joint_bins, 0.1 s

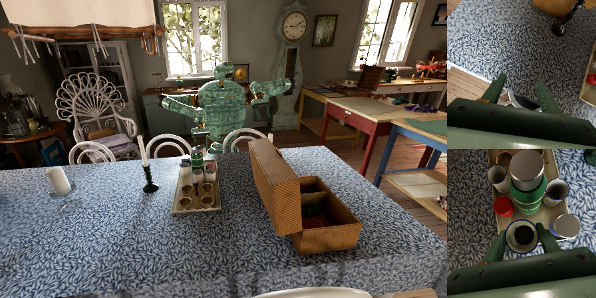R joints 124 37 -112 104 93 -76 94, 636 -169 123, 51 1 -86, 2 -100 0, 57. L joints 146 56 -104 134 117 -108 125, 497 246 253, 56 15 -81, 26 -97 0, 60. Torso joints 177. Base. Camera 1806 -114 683, -90 6 -44, 8 100 -3

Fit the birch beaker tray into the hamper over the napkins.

135 131 130 134 136 122 130 118 128 128 128 128 128 128 128 140 128 128 128 128
